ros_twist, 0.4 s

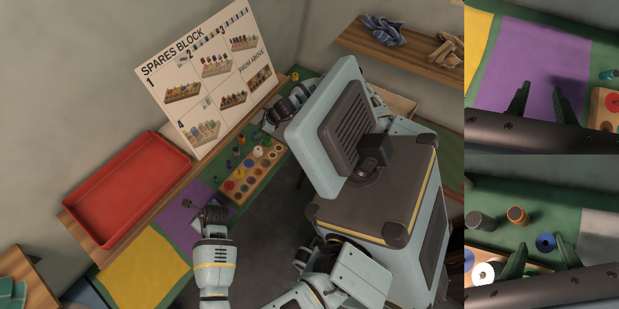R 583 -158 57, 48 18 -86, 35 -94 0, 49. L 547 306 84, 50 -5 -86, -8 -100 1, 38. Base. Camera 235 456 969, 35 -41 -84, -82 -57 -6

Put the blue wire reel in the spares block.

right_twist: {linear: {x: 0.010, y: -0.005, z: -0.066}, angular: {x: -0.07, y: 0.21, z: 0.04}}
right_gripper: {position: 0.049}
left_twist: {linear: {x: 0.000, y: 0.000, z: 0.000}, angular: {x: 0.00, y: 0.00, z: 0.00}}
left_gripper: {position: 0.038}
cmd_vel: {linear: {x: 0.000, y: 0.000}, angular: {z: 0.000}}
